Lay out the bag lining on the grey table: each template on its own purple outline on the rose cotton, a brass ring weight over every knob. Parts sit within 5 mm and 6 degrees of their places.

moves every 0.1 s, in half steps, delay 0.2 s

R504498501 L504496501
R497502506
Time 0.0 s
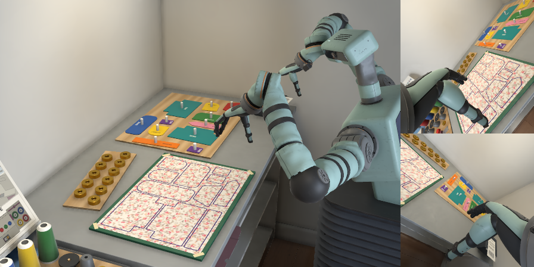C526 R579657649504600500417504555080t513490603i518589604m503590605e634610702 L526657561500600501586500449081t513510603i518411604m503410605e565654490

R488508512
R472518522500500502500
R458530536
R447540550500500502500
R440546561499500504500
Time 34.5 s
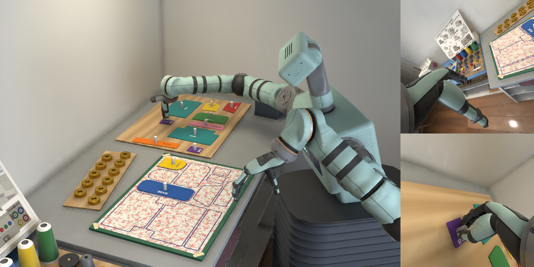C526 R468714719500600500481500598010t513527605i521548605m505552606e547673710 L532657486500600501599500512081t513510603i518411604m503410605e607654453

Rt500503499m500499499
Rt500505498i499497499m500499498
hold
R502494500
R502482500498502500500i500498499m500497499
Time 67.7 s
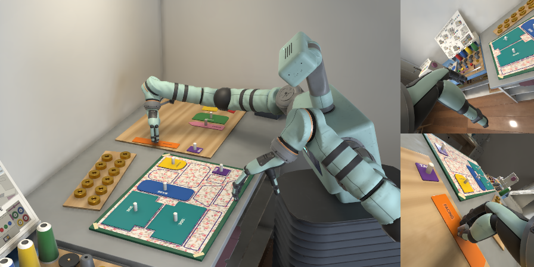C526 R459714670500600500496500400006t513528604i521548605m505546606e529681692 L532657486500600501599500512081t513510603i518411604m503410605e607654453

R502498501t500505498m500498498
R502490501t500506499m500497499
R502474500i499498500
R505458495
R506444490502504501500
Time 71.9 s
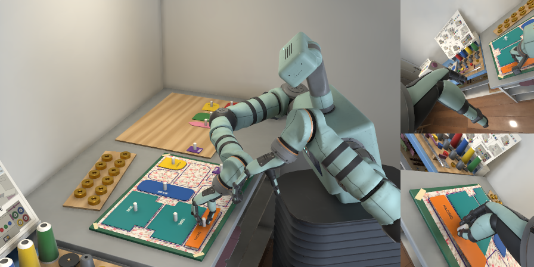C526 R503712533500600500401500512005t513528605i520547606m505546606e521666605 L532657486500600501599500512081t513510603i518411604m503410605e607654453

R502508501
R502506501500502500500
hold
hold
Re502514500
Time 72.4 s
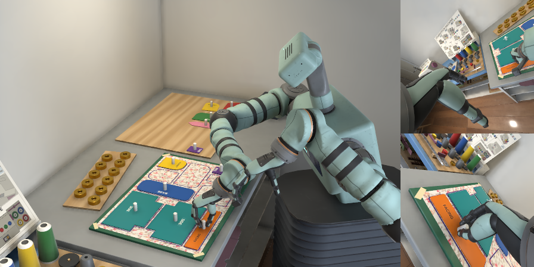C526 R502714533500600500401500514005t513528605i520547606m505546606e521667605 L532657486500600501599500512081t513510603i518411604m503410605e607654453

Re504528499
Re506538499
Rt500503499i500499499m500498499
R503500503t500501500i500499500m500499500
R502500501t500499500i500501500m500501500
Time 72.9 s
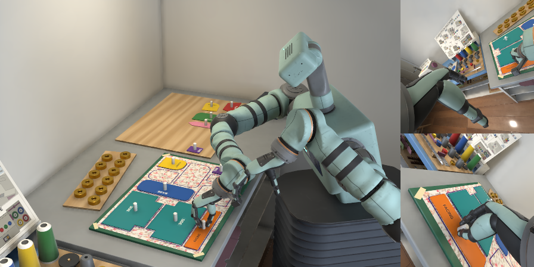C526 R502714533500600500401500514005t513528605i520547606m505546606e522672605 L532657486500600501599500512081t513510603i518411604m503410605e607654453

R502500501t500498500i500502500m500502500
Rt500498500i500503500m500503500
Rt500497500i500503500m500504500
R503484503t500494500i500508500m500509500
R503456503t500492500i500510500m500511500
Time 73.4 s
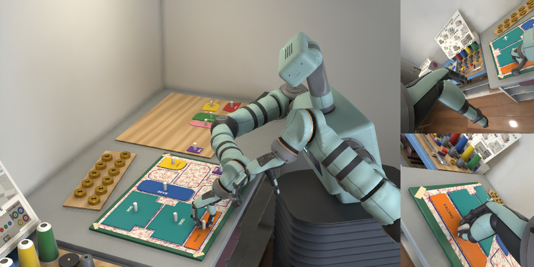C526 R502715533500600500401500514009t513526605i520549606m505547606e522673605 L532657486500600501599500512081t513510603i518411604m503410605e607654453

R502420501t500495500i500508500
R502384501e499404496
R501364504i500501500e506374499
R503362503e515394494
R504382501e517438494
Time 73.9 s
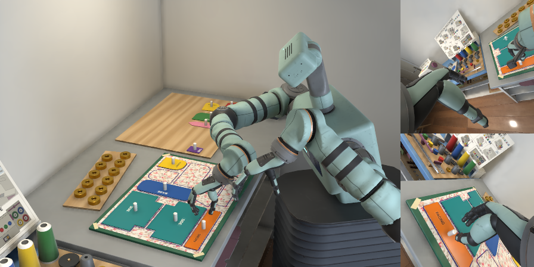C526 R502695533500600500401500514027t512519605i520560606m505559606e522653605 L532657486500600501599500512081t513510603i518411604m503410605e607653453

R502426501e512474489
R500464502e506492492
R501486504e501502498
R503494503
hold
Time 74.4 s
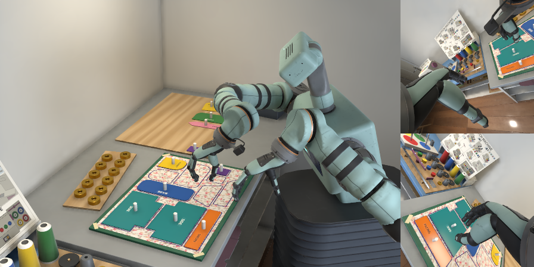C526 R502674533500600500401500514028t512519605i520560606m505559606e525643604 L532657486500600501599500512081t513510603i518411604m503410605e607653453

hold
hold
R503494503 L503492503
R505482503e511466504 L505480503e506484501
R507464503e522432505 L507464503500500502500e515462501
R507448504499500502500e530422503 L511450504e519444502
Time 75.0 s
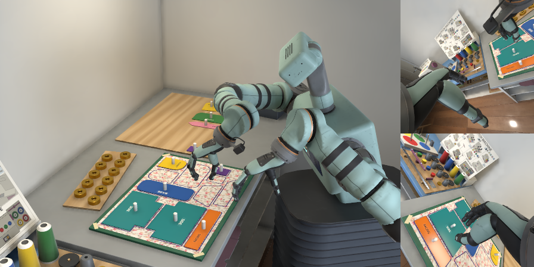C526 R502673533500600500401500514028t512519605i520560606m505559606e525643604 L532657486500600501599500512081t513510603i518411604m503410605e607653453

R507440504e531426501 L511444504499500502500e519432504
R503442503e530434497 L505442503e518428506
R500456502e523450495 L499454502e515438505
R499464502e519462495 L498464500e513446503
R499460502e519460495 L498460500e515442505
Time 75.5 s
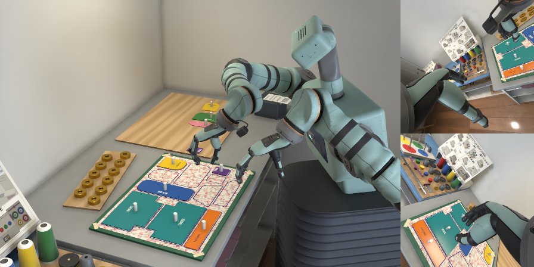C526 R504660533499600500401499514028t512519605i520560606m505559606e532622605 L534644486498600500599502512081t513510603i518411604m503410605e611638455

R502458501e519462495 L502458501500500500500e514442505
R503462503e517468494 L505462503e513446503
R501460504e517464494 L501458504e514438505
R500462502e519466494 L499460502500500500500e514434507
R499472502e515474492 L499470502e514442505
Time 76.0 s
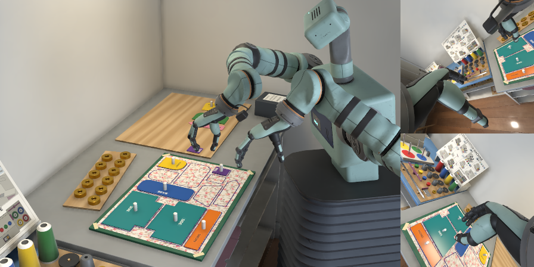C526 R503650533499600500401499514028t512519605i520560606m505559606e537611605 L533634486499600500599501512081t513510603i518411604m503410605e615622456

R499486502500500498500e509486494 L499484502500500498500e509460502
hold
L500498502
R500496502
L502494501
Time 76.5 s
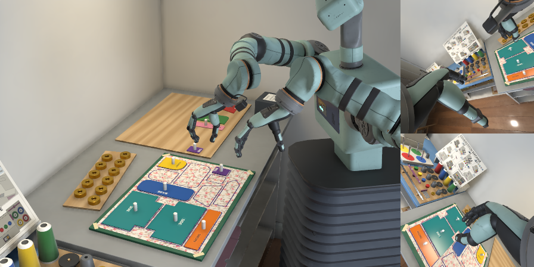C526 R503645533500600500401500514028t512519605i520560606m505559606e540604604 L533628486500600500599500512081t513510603i518411604m503410605e618609457

hold
B500500496
B500500482
B501500464
B501500450
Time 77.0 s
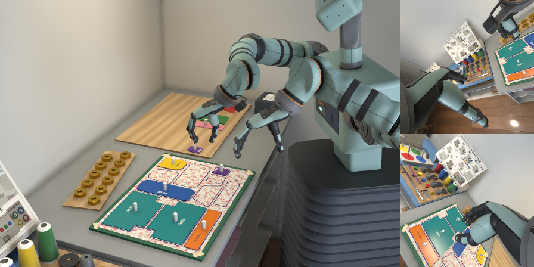C526 R502645533500600500401500515028t512519605i520560606m505559606e540604604 L532628486500600500599500512081t513510603i518411604m503410605e617610457

B501499442
B501499442
B501500449
B501500462
B500500481
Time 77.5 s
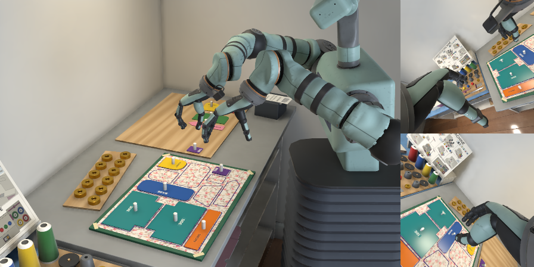C526 R493645557500600500405500532028t512519605i520560606m505559606e544604620 L513628505500600500600500493081t513510603i518411604m503410605e592610461

hold
L504496500
hold
hold
R504500512500498500500
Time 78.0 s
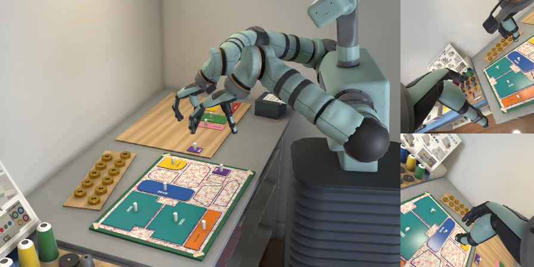C526 R491644566500600500408500539028t512519605i520560606m505559606e546604625 L508628513500600500599500486081t513510603i518411604m503410605e583610464

R506500520500494500500
R509502543500486500500
R515508567500478500500
R517514593500472500500
R519518610500466500500
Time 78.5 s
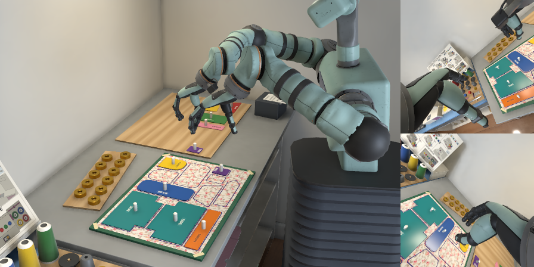C526 R492645570500600500406500534028t512519605i520560606m505559606e544604632 L508628513500600500599500486081t513510603i518411604m503410605e583610464

R522522615500464500500
R522528615501464497500
R520532616501464497500
R520536616502462499500
R520540616502462499500
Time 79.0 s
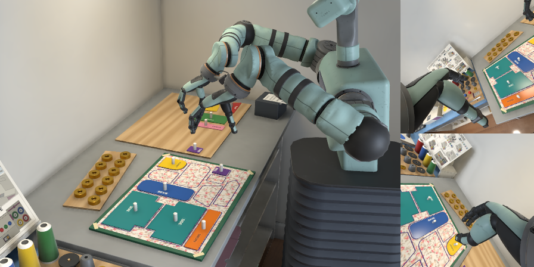C526 R495652598500600499400500503028t512519605i520560606m505559606e542610670 L508628513500600500599500486081t513510603i518411604m503410605e583610464

R520542616499464498500
R520546616499464498500
R522550615502462499500
R521552613502462499500
R520554614500464500500
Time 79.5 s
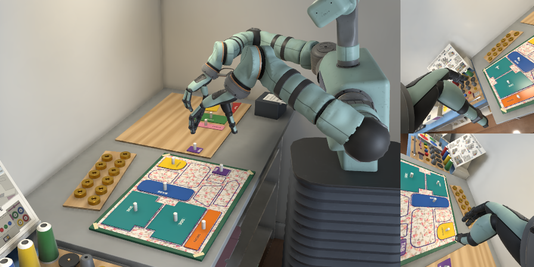C526 R500665633500600499406500465028t512519605i520560606m505559606e563628708 L508628513500600500599500486081t513510603i518411604m503410605e583610463

R520554614500464500500
R521556613502462499500
R521558613503462501500e559530526
R519558614501462502500
R519558612500462500500
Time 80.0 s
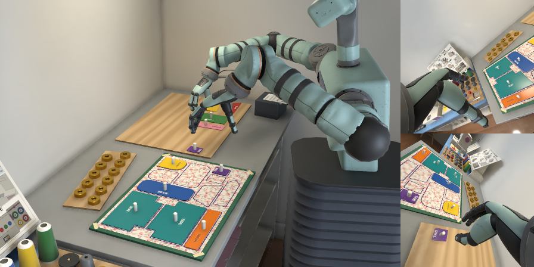C526 R504679661501600499422500438028t512519605i520560606m505559606e580633720 L508628513500600500599500486081t513510603i518411604m503410605e583610463

R519558612502462499500
R520560611503462501500
R520556607503464501500
R519550592503468501500
R513540572502474499500
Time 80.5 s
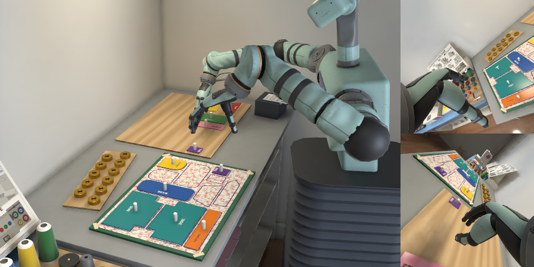C526 R507696693500600499448499415028t512519605i520560606m505559606e589643722 L508628513500600500599500486081t513510603i518411604m503410605e583610463

R507524544502482499500
R505510518
R503502505503496501500
hold
hold
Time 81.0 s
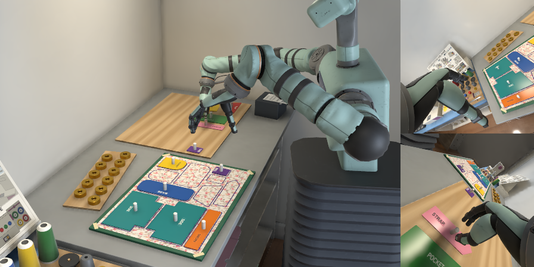C526 R510706710500600499465499406028t512519605i520559606m505559606e585649719 L508628513500600500599500486081t513510603i518411604m503410605e583610463

hold
hold
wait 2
R503496496
hold
R502498499
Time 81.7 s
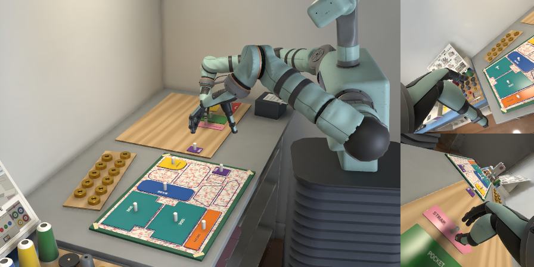C526 R510706710500600500466500406028t512519605i520559606m505559606e585649719 L508628513500600500599500486081t513510603i518411604m503410605e583610464

hold
hold
R504514498t500507500i500493500m500494500
R503532496502500499500
R503536496t500507499i500493499m500494499
R502528499t500506499i500493499m500494499
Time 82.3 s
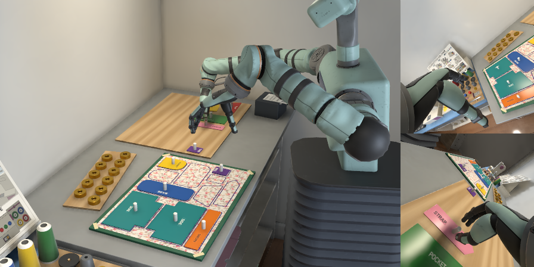C526 R510709709500600500466500406022t512522605i520556606m505557606e585650719 L508628513500600500599500486081t513510603i518411604m503410605e583610464

R502516499t500505500i500494500m500495500
Ri500495500m500495500
Rt500504500i500495500m500495500
Rt500499500i500499500m500495500
Rt501503499i499498499m500499499
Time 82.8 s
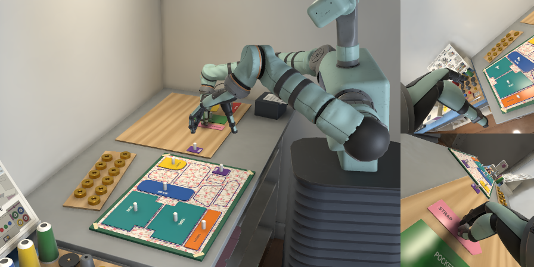C526 R510714709501600500466501406007t512529605i520548606m505548605e584654717 L508628513500600500599500486081t513510603i518411604m503410605e583610463

Rt501507498i499497499m500499499
R502494499m500500499
R502482499m500499499
R502466499499500503500m500498499
R503450492499502503500t500505499
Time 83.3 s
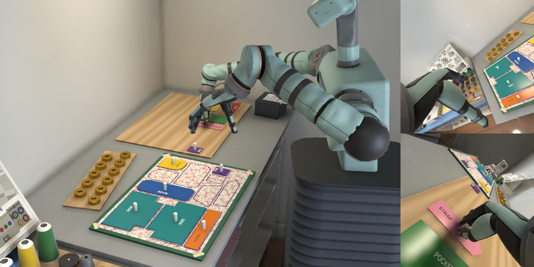C526 R510714709501600500466501406005t513530605i520547606m505548605e584653718 L508628513500600500599500486081t513510603i518411604m503410605e583610464

R505442479500508500500
R507452453500518500500e525466518
R507468424500526500500
R509484398498536501500
R511494379498542501500
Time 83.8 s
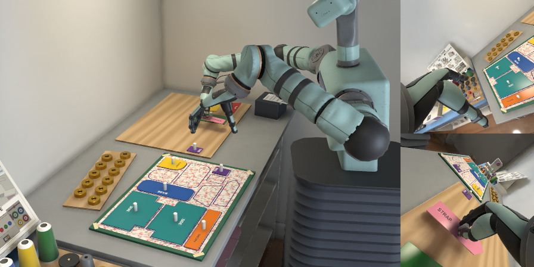C526 R511702702500600501457501410005t512530605i520547606m505548605e589646722 L508628513500600500599500486081t513510603i518411604m503410605e583610464

R511498372500546500500
R511498367498546501500
R512496365496546502500
R512496365497546499500
R511496367498546501500
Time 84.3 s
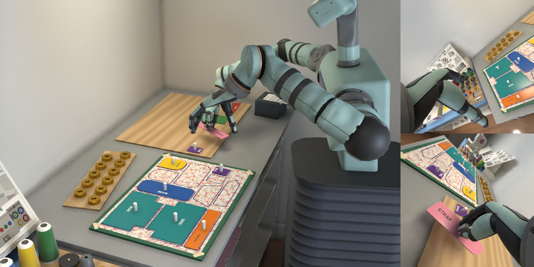C526 R514701669500600502425501434005t512530605i520547606m505548605e592641723 L508628513500600500599500486081t513510603i518411604m503410605e583610464

R511498370498548501500
R509496371498548501500
R511494370498548501500
R511496372499548503500
R511496372501548502500
